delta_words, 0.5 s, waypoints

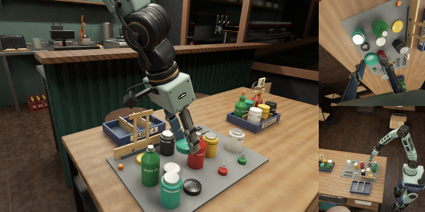R 73 260 425, 33 92 20, -52 0 85, 48. Base. Camera 416, 1 37 93, 100 -2 0

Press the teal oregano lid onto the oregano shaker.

R left 37 down 33 near 57 ccw 8 close 12 B499500500
